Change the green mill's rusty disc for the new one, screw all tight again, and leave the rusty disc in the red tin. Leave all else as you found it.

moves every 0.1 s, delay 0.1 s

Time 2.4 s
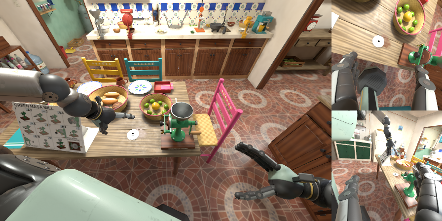C548 R560607284405507531529475592126t500425645i523574647m500574647r477574647e623600182 L442624343521590538592469523126t500576645i523426647m500426647r477426647e372519284

hold
R499502502501500499500t500503500i500496500m500496500r500496500 L501500500499498498500t500496500i500504500m500504500r500504500
R497506507504501498500t500505500i500495500m500495500r500495500 L503502501497495495500t500493500i500508500m500508500r500508500
R495512515508502496500 L507505503494489490500t500490500i500510500m500510500r500510500
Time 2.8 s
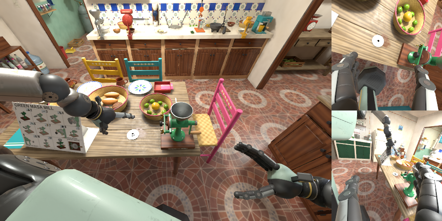C548 R559608285405507532529473592126t500426645i523571647m500571647r477571647e623600183 L443624343521590538591468525126t500574645i523428647m500428647r477428647e371519284

R492519524511503493500t500504500i500496500m500496500r500496500 L512507504490483484500t500489500i500510500m500510500r500510500
R489525531513503491500t500503500i500496500m500496500r500496500 L515509506487478479500t500490500i500510500m500510500r500510500
R486530534515503489500t500503500i500496500m500496500r500496500 L517510508484475476500t500492500i500511500m500511500r500511500
R483532535516502487500t500503500i500496500m500496500r500496500 L518510509482474475500t500494500i500511500m500511500r500511500
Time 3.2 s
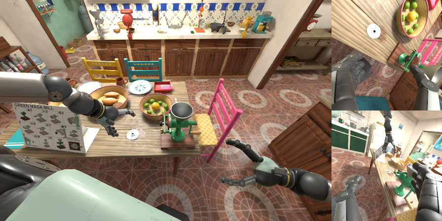C548 R556617296408511537528455585117t500431645i523566647m500566647r477566647e623605191 L448628345535589531570454554103t500562645i523441647m500441647r477441647e369526285

R481533534515500485500t500503500i500496500m500496500r500496500 L518509509481474475500t500494500i500511500m500511500r500511500
R481534532514499483500t500503500i500496500m500496500r500496500 L517509509480475475500t500494500i500511500m500511500r500511500
R481535530514498482500t500503499i500496499m500496499r500496499 L517509510479476476500t500493499i500511500m500511500r500511500
R481536528515496480500t500503499i500496499m500496499r500496499 L516508510478477476500t500492499i500512500m500512500r500512500
